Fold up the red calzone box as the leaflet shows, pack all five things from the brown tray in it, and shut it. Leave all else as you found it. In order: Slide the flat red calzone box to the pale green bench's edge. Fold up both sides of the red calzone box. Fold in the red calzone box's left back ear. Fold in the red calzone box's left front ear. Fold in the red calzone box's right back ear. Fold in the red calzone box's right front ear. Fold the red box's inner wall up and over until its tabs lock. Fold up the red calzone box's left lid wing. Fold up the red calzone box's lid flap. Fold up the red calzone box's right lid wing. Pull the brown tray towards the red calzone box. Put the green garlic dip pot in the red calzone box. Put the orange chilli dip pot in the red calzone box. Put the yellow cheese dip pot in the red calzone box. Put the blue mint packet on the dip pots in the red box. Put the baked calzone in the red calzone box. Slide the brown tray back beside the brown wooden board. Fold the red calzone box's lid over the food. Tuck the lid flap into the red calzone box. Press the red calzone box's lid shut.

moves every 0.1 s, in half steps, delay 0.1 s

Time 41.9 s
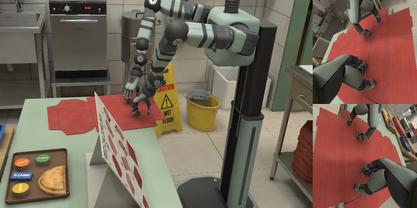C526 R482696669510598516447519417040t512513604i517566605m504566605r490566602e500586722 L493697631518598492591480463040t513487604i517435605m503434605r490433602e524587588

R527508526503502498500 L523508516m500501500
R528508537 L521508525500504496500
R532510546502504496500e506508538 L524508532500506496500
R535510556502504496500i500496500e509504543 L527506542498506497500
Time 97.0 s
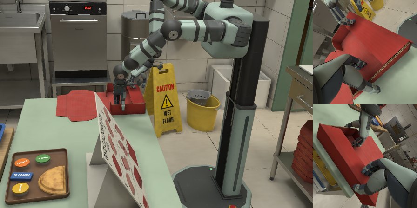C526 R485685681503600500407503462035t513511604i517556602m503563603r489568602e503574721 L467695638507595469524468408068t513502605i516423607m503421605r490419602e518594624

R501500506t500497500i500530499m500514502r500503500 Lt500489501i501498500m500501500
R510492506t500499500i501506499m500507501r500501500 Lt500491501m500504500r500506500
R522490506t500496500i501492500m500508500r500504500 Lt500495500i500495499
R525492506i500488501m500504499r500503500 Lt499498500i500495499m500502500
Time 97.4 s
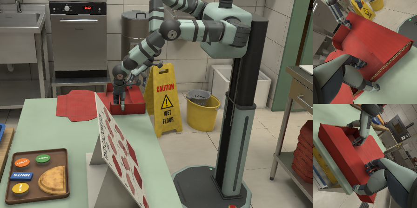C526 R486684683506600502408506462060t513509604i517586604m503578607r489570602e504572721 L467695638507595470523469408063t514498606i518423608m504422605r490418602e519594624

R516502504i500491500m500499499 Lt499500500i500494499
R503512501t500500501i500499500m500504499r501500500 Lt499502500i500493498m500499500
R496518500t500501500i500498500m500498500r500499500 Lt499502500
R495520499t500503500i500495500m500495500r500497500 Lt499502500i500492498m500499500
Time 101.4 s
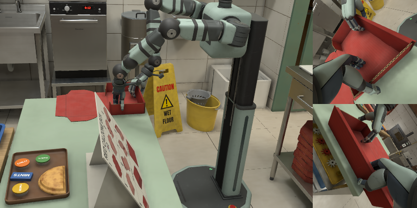C526 R486698683500600500412500452014t513529603i518557605m503555603r490556602e500585721 L466695639506595469524468408073t512503604i516418605m502418605r490418602e518593624

Rt503521491i499486496m500496499r500497500 Lm502499501
R500496496t504522490i499485495m500495498 Lm502498501
Rt504523489i500484495r500498500 Li503501500m502498501
R501496497t504524488i500483494m500495498r500498500 Lt500500501
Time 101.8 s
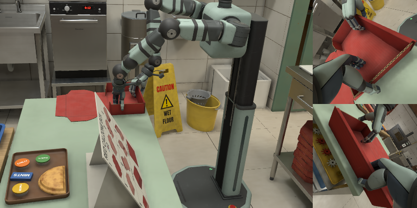C526 R486698683500600500412500453011t512531603i517556605m503553604r490553602e500585721 L466695639506595469524469408072t513502604i517418605m503418605r490418602e518593624

Rt505525488m500495498 Lm502498501
R500494496t505525488i499483494m500495499 L517526490
R500494496t505526487i499483494m500495499r500499500 Lt500499500m502498501
Rt505526486i499482493m501494498r500498500 Lt500498500i503502501
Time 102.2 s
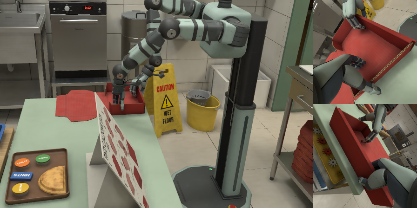C526 R487698684500600500412500452006t513533602i518554605m503551603r490551602e500585721 L466695639506595469524469408075t513505605i518417605m503418605r490418602e519593624

R499492494t505527485i500482493m501494498 Lt500497500
Rt505527484i500481492m501493497r500498500
Rt505528483i500480492
R500492496t505530482i498479491m500493497r500498500
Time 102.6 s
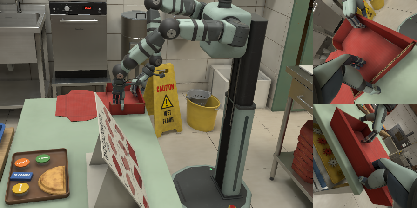C526 R487698684500600500412500453003t514534603i519552605m504549603r490549602e500584721 L466695639506595469524469408073t513503605i518418605m504418605r490418602e519593624

Rt504531481
Rt501533479i492479490
Li501501500m500497501
hold
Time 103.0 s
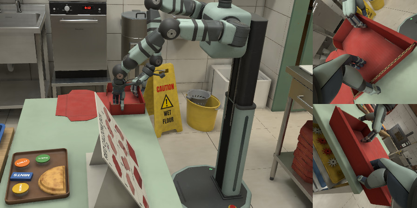C526 R487697684500600500412500453003t518533603i524551605m504547602r490547602e500584721 L466695638506595469524469408073t513504604i519419606m504419605r490418602e519593624

L517518493
R495494496 L517502493t500498500i501500500m500496500
L516478491m501496501
Ri496478489 L512448493i500499500
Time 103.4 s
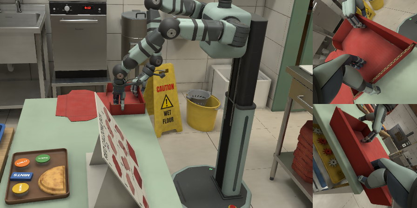C526 R487697683500600500412500453003t516534603i521552605m504548603r490547602e500584721 L467695638507595468524467408072t513503604i519419605m503418605r490418602e519592624

L515426498i499503500m500503500r500503500
Rt502529482i497478490 L530430508t500501500i499505500m499505499r500505500
Rt501522488i499483493m500495498 L543448519503500501500m499509499
Rt501521490i500484494 L551468528506500503500i499504500m500504500r500505500
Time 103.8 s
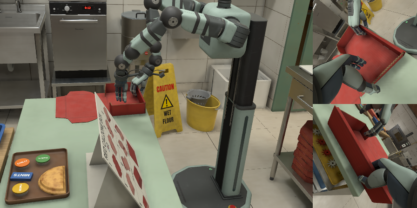C526 R486697683499600500412499452002t515535602i517552605m504549603r490547602e500584721 L470682638508594466523465409070t513502604i518421605m504418606r490420602e521578625

Rt501522488i501484493 L557484534510500506500i499505500m500505500r500505500
Rt500521489 L560494539513502506500m500505500
Ri501484494 L560500539516502507500i500504500r500504500
L557506538516502507500m500505500
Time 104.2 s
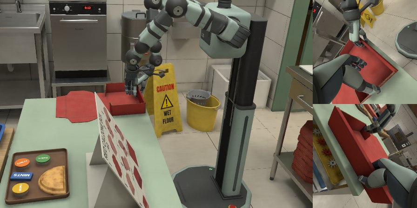C526 R487697683499600500412499452003t515535603i515552605m503549603r490547602e500584721 L481678645505596473523473407065t513503604i517427605m503424605r490426602e525568623

L554512538513502506500t500490501i500504500m500502500r500505500e503502482
Rt500523488i499482493m501494498 L550520533512502505500t500498500i500501500r499501500
Rt500526485i498480491m501493497 L537524524509500504500t500496500i500503500m500503500r499503500
R502502499t501529483i498478490m501492497 L519522512t500497500m500504500
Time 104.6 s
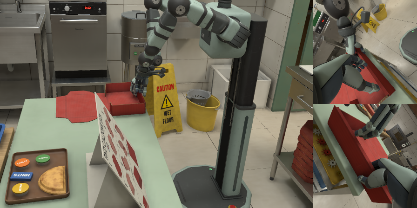C526 R487697683499600500412499453003t515535603i518552605m503549603r490547602e500584721 L492681653500598482523483404056t513498605i518430605m503428605r490430602e526567620

R502504499 L506520503t500492500r500502500
R501504502t500522488i501483493m500494497 L502518499t500494500i500504500
R501504502 L502520496t501479498i500513498m500505500
R500506500t500526485i499481491m500493497 L503522494t503464491i500521495m500510499
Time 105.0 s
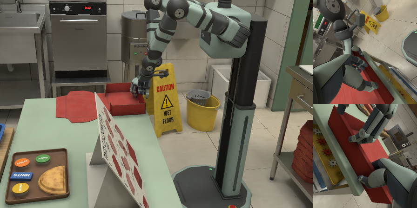C526 R487697683499600500412499452002t515535603i517552605m504549603r490547602e500584720 L494684655498599485524486404047t513493605i518432605m503434603r489431602e525570619

R500508500t501529483i500479490m500492497 L504522491t500499500i500497500m500497503
Rt501530481i502478489m500491496 Lt499511501
R499506503i502479490 Lm500490504
Lm499489505
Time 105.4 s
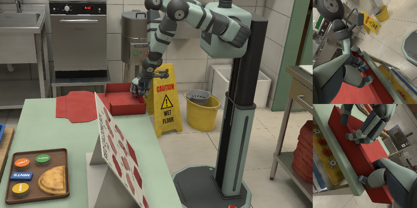C526 R487698683499600500412499453002t515535603i518552605m503549603r490547602e500585720 L495685655497599486523487404028t513479604i518438605m504440602r489432602e525571619

Lm499487505
Lm499486505r501500500
L500516493m499485505
Lm499483505
Lm499482506r501500501
Rt498525486i499481492m501493497 Lm499480506
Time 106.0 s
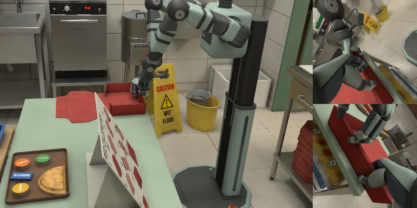C526 R487698683499600500412499453002t515535603i517552605m503549603r490547602e500585720 L495685655497599486524487404041t512489605i518433605m504439602r489431602e525571619

Rt496520490i499484494m501495498 L500520493m499479506
Rt496517492i500486495m501496499 Lm498477505
Rt496515493i502487495 Lr501501500
Rt496513494i502488496m500496499 Lm498476505
Rt496512495i501489496m500497499 Lm498475504r502502499
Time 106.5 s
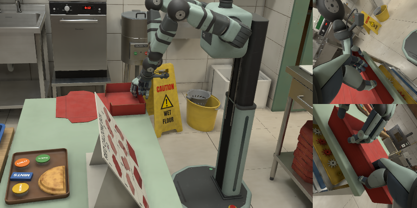C526 R487698683499600500412499453003t514535603i516552605m504549603r490547602e500585720 L495685655497599487524488404041t512489605i518433605m504438603r489431603e525572619

Rt495511495
Ri500490497 Lm498474504
Rt495511496 Lm497473504
Rt495510496i500491497 L501512495
L501490495m497472503
L496478493501498497500m497473503r502503499
L481482488514492501500m497479500r500502500
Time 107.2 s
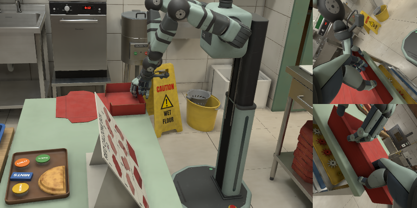C526 R486698683499600500412499453004t513533603i517552605m503549603r490547602e500585720 L495684654498599486524486404045t512489604i518433605m503431606r490431602e525570619

L472488479524488505500r499500500
L473492474528486504500m501514500
L473494474528486504500m503520499r499499500
L471494475528486504500m503519499
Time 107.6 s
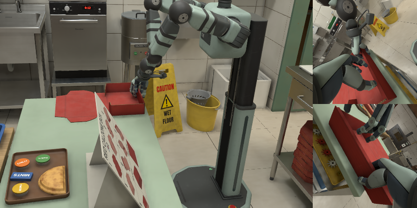C526 R486698683499600500412499453004t513533603i517552605m503549603r490547602e500585720 L490681651496600500531501405054t512489604i518433605m501412606r490433602e528573609

L476510479524488505500m501510499
L484542484516490504500
L494554485510494501500m500502500
L502532480505498501500
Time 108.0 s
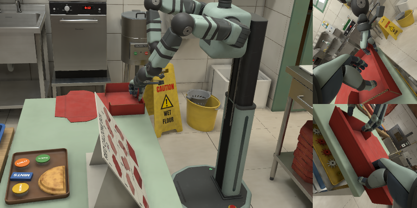C526 R486698683499600500412499453004t513533603i517552605m503549603r490547602e500585720 L485684646492598516539518410045t512489604i518433605m503431606r490432602e529583599

L506508478
L507502477
L507502480t499505500
L505504485t498509500
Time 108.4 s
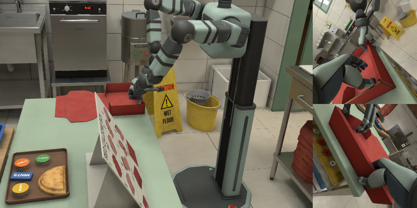C526 R486698683499600499412499453004t513534603i517552605m503549603r490547602e500585720 L485688643491598519539521410037t514482604i518433605m503432606r490432602e530588596

L503506498t498512500
L499504514t498514500
L497488523t497515500
L497456523t498512500
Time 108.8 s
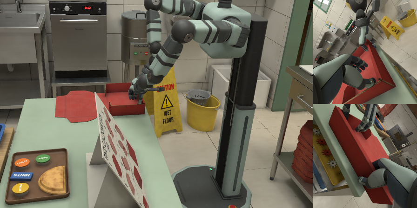C526 R486698682499600499412499453004t513534603i517552605m503549603r490547602e500585720 L485688643491598518540520410040t513486604i518433605m503432606r490432602e530587597

L502442524495502499500t499503500
L518464527482506497500t501496500
L528488528471510494500t501494500
L531496528468512493500t501495500
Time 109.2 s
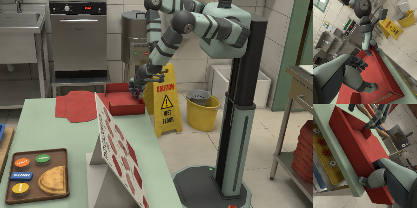C526 R486698682499600500412499453004t513533603i517552605m503549603r490547602e500585720 L486680647493599513538515409049t512495604i518433605m503432606r490432602e530577601

L532498530468512493500e488460563
L531498528468512493500t500498500
L527498522474510495500
L514498512
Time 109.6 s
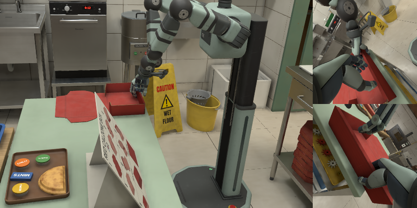C526 R486698682499600499412499453004t513533603i517552605m503549603r490547602e500585720 L492679652498600490530491405045t512490604i518433605m503432606r490432602e528568615

hold
hold
hold
Rt497514494i500490496 L500514500500502500500
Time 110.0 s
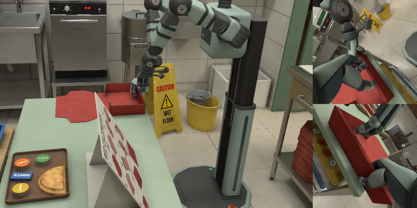C526 R486698683499600499412499453004t513533603i517552605m503549603r490547602e500585720 L494679654499599485528486405044t512489604i518433605m503432606r490432602e527566619

Rt498520491i500486495m500495498 L500526500
Rt498520490 L500526500500502500500
Rt498521490i500485494 L501520502
Rt498520490m501494497 L503516501
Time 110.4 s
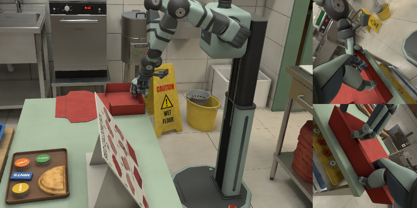C526 R486698683499600500412499453003t513534603i517552605m503549603r490547602e500585720 L493683654499599485527486405043t512489604i518433605m504433605r490432602e525570619

L503520498m500498501
L504522495
L503522494m500495503
L504522491m500493504
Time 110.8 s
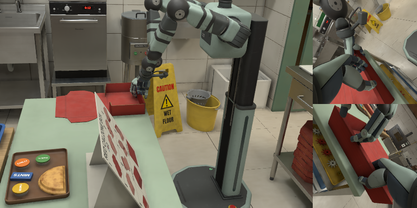C526 R486698683499600499412499453003t513534603i517552605m504549603r490547602e500585720 L493684655497599486527487404042t512489604i518433605m503437602r490432602e525571618

Lm500491505
Lm500490506
Lm500489506
Lm500487507
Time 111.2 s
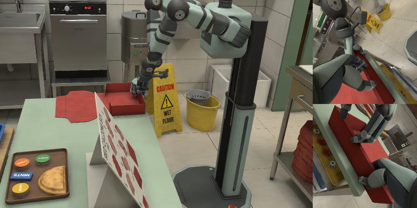C526 R486698683499600499412499453003t513535603i517552605m504549603r490547602e500585720 L493685655497599487526488404041t512489604i518433605m503438601r490432602e525571618

L506520490m500486507
hold
Lm500484506
Lm500482506
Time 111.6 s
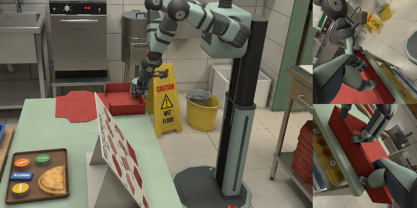C526 R486698683499600499412499453003t513535603i517552605m504549603r490547602e500585720 L493684655497599487527488404041t512489604i518433605m503438603r490432602e525571618

Rt497517492i500485494
Rt497513495i500488496m500495498 L504524491m500482506
R503506501t496511495i500489496m500496498 L501524490m500481505
R503508501t496509496i499490497 L501526490
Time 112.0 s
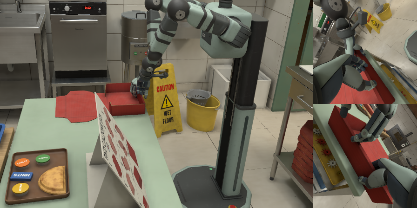C526 R486698683499600499412499453004t514534603i518552605m504549604r490547602e500585720 L493684655497599487527489404041t512489604i518433605m503437603r490432602e525571618

Ri500491497m500497498 L501528490m500480505
Rt497508497i500492498 Lm500479505
Rm500497499
Rt497507498i500493498 Lm500478505
